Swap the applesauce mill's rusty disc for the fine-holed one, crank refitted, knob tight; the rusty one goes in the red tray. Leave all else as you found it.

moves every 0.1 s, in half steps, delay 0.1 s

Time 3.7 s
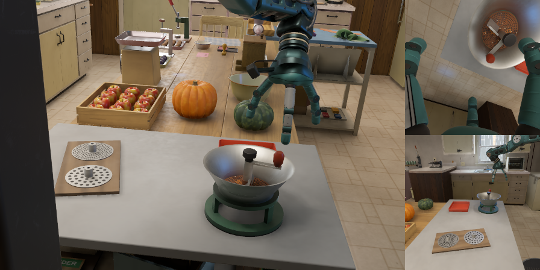C523 R548584469500600500511500599148t500416653i573542653m427542653e506506441

hold
B501500494
B503500479
R502500499 B506500460
B508500445
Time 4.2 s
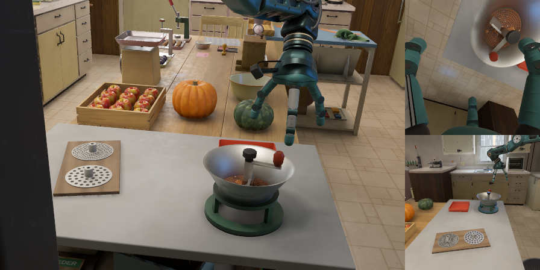C523 R551584466500600500515500599148t500416653i573542653m427542653e508506440

R505502497 B509500441
B507500447
B505500462
R496498500 B502500482
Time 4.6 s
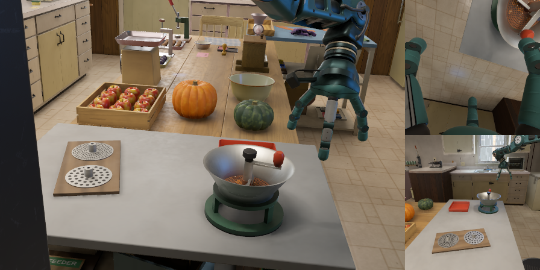C523 R568584451500600500530500595148t500416653i573542653m427542653e521506433

R494496501
R493498504
R497500504
hold
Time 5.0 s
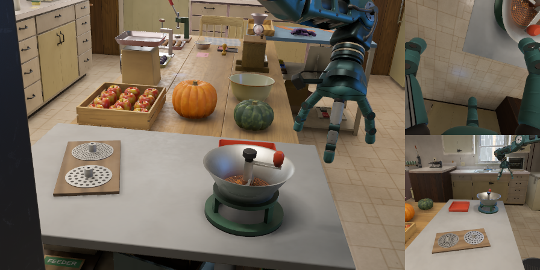C523 R568584450500600500532500595148t500416653i573542653m427542653e523506431

hold
hold
hold
hold
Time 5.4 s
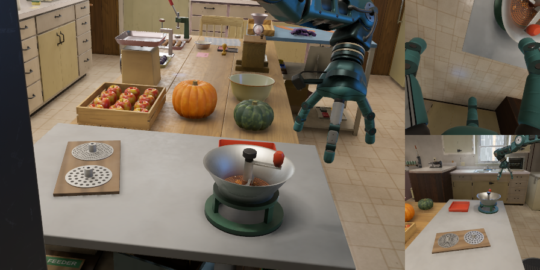C523 R569584450500600500532500595148t500416653i573542653m427542653e523506431

hold
R502502503501504497500
R505506509504510495500
R507508517507516492500
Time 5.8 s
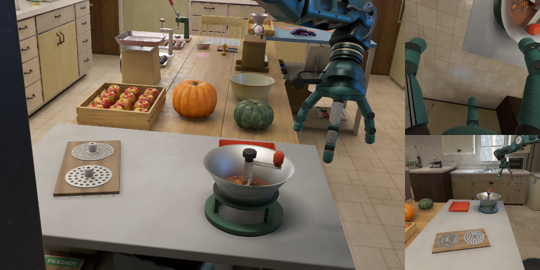C523 R569584450501600500533499594148t500416653i573542653m427542653e523506431

R508510523508522489500
R508514527510530485500
R510516531512538484500
R512516534514544483500
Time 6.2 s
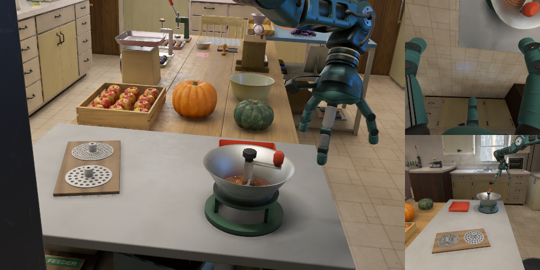C523 R571587455510599505549490587148t500416653i573542653m427542653e522509431

R511518535514550483500
R508516535515556485500
R504516532514560488500e493528499
R499516531513564490500e490532499
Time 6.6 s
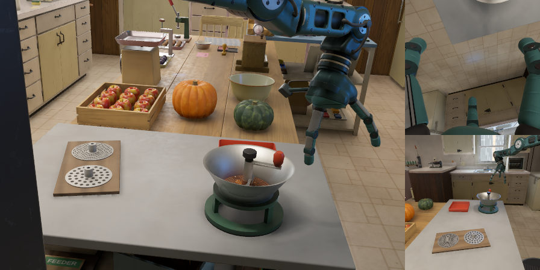C523 R574590462524597508575476562148t500416653i573542653m427542653e521513431

R492516527512568493500e491536500
R487514526511570499500e489530497
R479514521511570503500e490534499
R471514518508568507500e490534499
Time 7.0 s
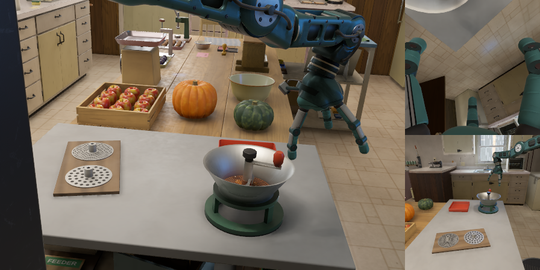C523 R571594468530595501595470512148t500416653i573542653m427542653e518522431

R464512518506566510500e490532499
R457512517504562516500
R454508516504558519500
R454504516502554520500
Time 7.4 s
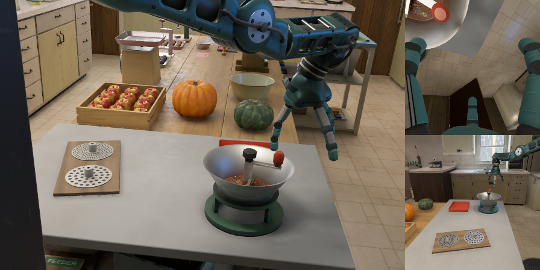C523 R564596471521598494594478474148t500416653i573542653m427542653e517526431

R455504514500548521500
R457500513500540521500
R460500511499532519500
R468498509499526514500
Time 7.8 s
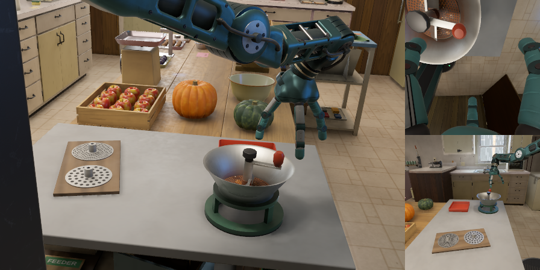C523 R553596475502599490582492443148t500416653i573542653m427542653e514531430

R476498506500518512500
R483500503500512509500
R492500502500506504500
hold
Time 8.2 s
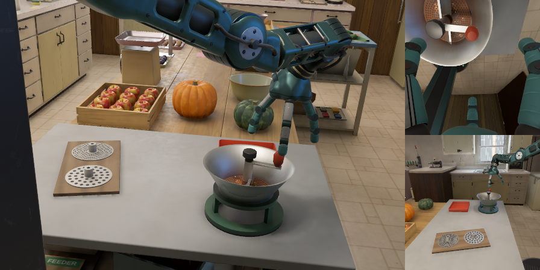C523 R549596476495599490576497435148t500416653i573542653m427542653e514533430

hold
hold
R492498507499510498500t500505500i495497500m505497500
R483496514497524499500t500511500i491495500m509495500
R470498524495546496500t500511500i490494500m510494500
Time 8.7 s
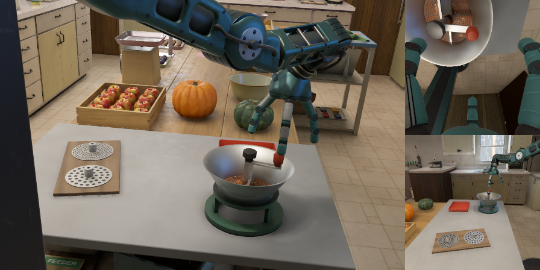C523 R549596476495599490574497433148t500417653i571541653m429541653e513534430

R464498529494564494500t500509500i491495500m509495500
R460502531491576491500t500506500i491495500m509495500
R463504532491582491500t500505500i491495500m509495500
R465508531491584491500t500505500i491495500m509495500
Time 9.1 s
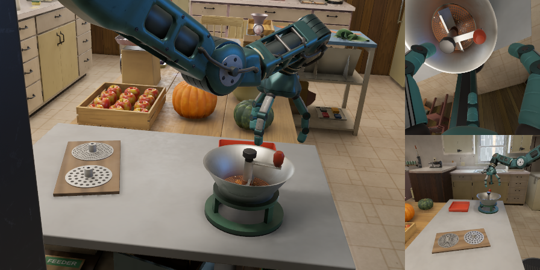C523 R542596482494599487535489407117t500431653i557533653m443533653e502548430

R465512528490584490500t500507500i491495500m509495500
R467520527490580490500t500508500i490494500m510494500
R471528525491572489500t500508500i490494500m510494500
R479532516493554492500t500508500i490494500m510494500
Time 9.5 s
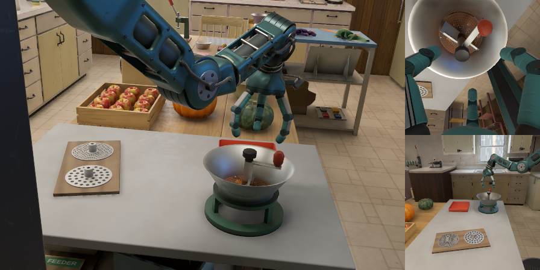C523 R536598488492598484484483403097t500439653i547527653m453527653e495552431

R489528509497534495500t500508500i490494500m510494500
R497518502t500508500i495497500m505497500
R500508500499504498500t500509500i495497500m505497500
Rt500512500
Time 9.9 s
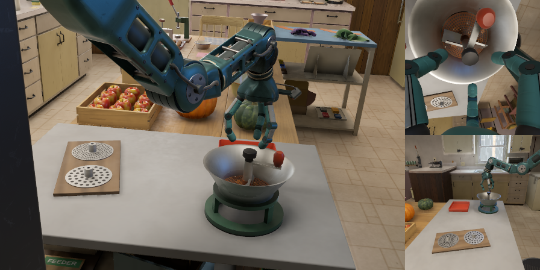C523 R533604490492598483458481411072t500450653i536521653m464521653e491554432

Rt500504499i494496498m506496498
Rt500514497i479488493m521488493
R500504500t500505500i496498500m504498500
R499514498t500504501i499499502m501499502
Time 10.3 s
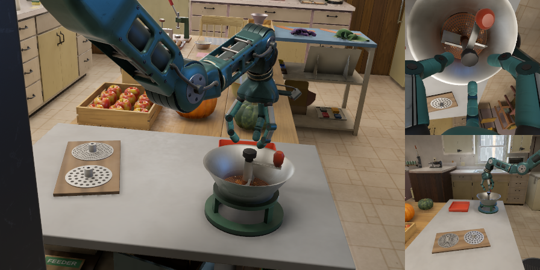C523 R533604490492598483457481412051t500460652i527516651m473516651e491554433

R501526497t500503501i501501503m499501503
R501536497t500505500
R502534499t500505500i496498500m504498500
R500528500t500505500i496497500m504497500
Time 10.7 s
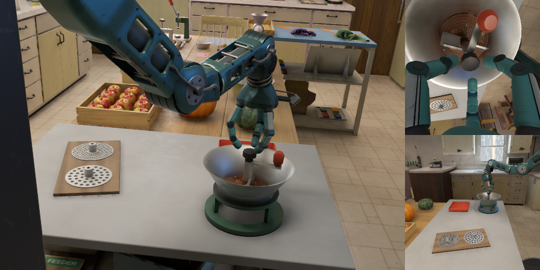C523 R533608490492598483457481412042t500467652i524514653m476514653e491555432

R500516500t500505500i496497500m504497500
Rt500505500i496497500m504497500
Rt500505500i495497500m505497500
Rt500502499i498499499m502499499
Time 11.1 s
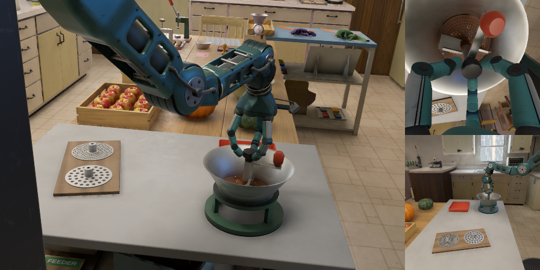C523 R533612490492598483457481412032t500473653i520512653m480511653e490555432

Rt500513494i484491491m516491491
Rt500524488i471483480m528484480
Rt500530484i465480474m534480474
hold
Rt500528485
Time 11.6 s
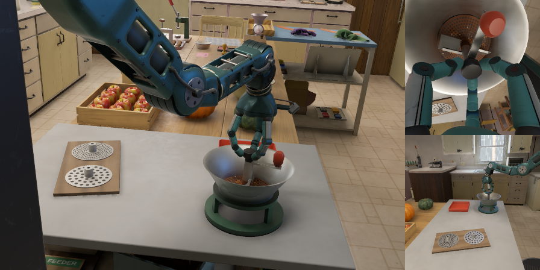C523 R533613490492598483457481411027t500475652i518510652m482510652e490556431

hold
R500498500500496500500
R501498502500488500500
R501498502500472500500
R498498501498454501500
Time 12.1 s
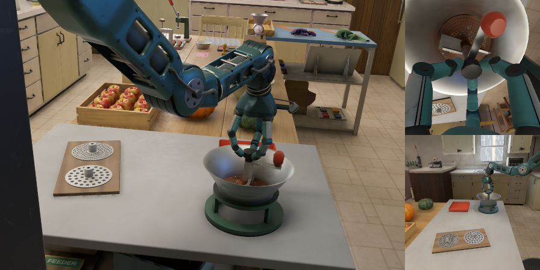C523 R533613490493598483462481409027t500475651i518510652m482510651e490556431

R498498501498426501500
R498498501499396503500
R497498499501378502500
R497498499500372500500
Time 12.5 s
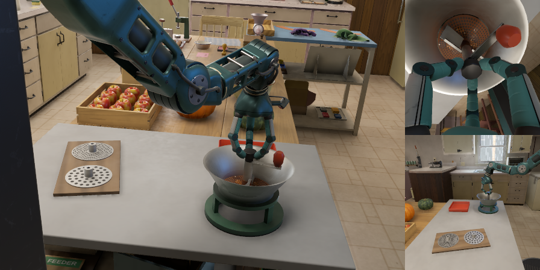C523 R533613490503598481518481403027t500475651i518510652m483510651e493553432

R497498499500370500500
R496498497498372501500
R496498497498372501500
R496498497500372500500
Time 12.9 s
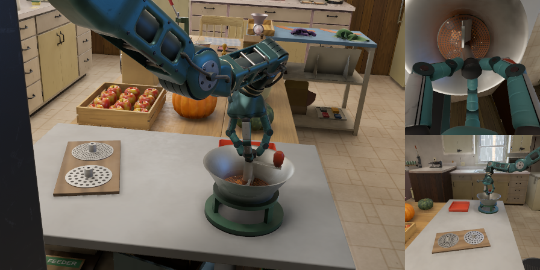C523 R534612490516598490581481445027t500475651i518510652m483510651e496548435

R496498497500372500500
R496498497499374498500
R498498497497374499500
R498498497497372499500
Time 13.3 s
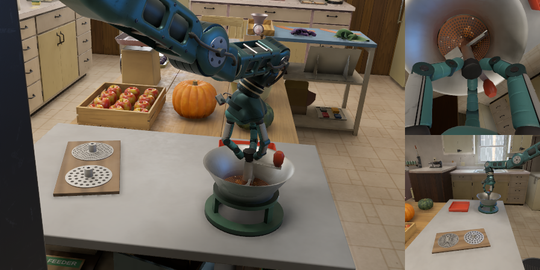C523 R534612490517598509590480539027t500475651i518510652m483510651e500536442

R498498497499372498500
R498498497499370498500
R500498496499372498500
R500498496501372497500
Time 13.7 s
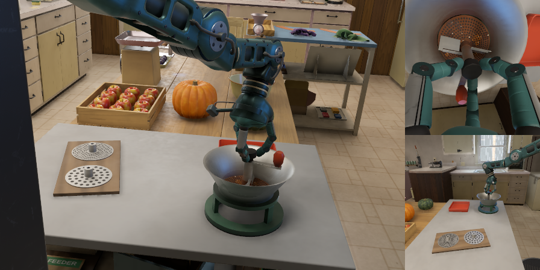C523 R534612490506598518537481591027t500475651i518510652m482510652e498534444

R500498496501372497500
R501498497501372497500
R501498497501372497500
R501498497501370497500
